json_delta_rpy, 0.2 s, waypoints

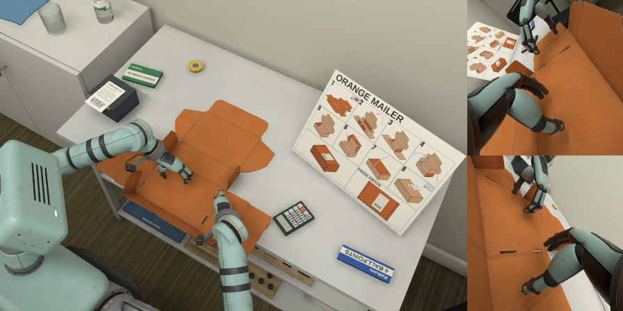R 495 -157 792, 17 13 -98, 76 61 21, 74, tips 13 -4 104, 17 82 105, 4 82 106. L 525 23 784, 0 0 -100, -32 95 0, 54, tips 13 -6 104, 17 -72 105, 3 -72 105. Base. Camera 8 -496 1989, 47 29 -84, 52 -85 0

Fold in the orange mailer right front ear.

{"right": {"position": {"x": -36.3, "y": -43.2, "z": -1.3}, "rotation": {"roll": 3.4, "pitch": -4.3, "yaw": -13.1}, "thumb": {"thumb_x": 0.1, "thumb_y": 0.1, "thumb_z": 0.0}, "index": {"index_x": 0.0, "index_y": 0.2, "index_z": 0.0}, "middle": {"middle_x": 0.0, "middle_y": 0.2, "middle_z": 0.0}}, "left": {"position": {"x": 0.1, "y": -7.3, "z": -11.6}, "rotation": {"roll": -0.4, "pitch": -0.2, "yaw": -8.5}, "grip": 0.67, "thumb": {"thumb_x": 0.1, "thumb_y": 0.1, "thumb_z": 0.0}, "index": {"index_x": 0.6, "index_y": 0.1, "index_z": -0.5}, "middle": {"middle_x": 0.0, "middle_y": 0.0, "middle_z": -0.4}}, "base": {"forward": 0.0, "left": -0.1, "turn_left": 0.0}}
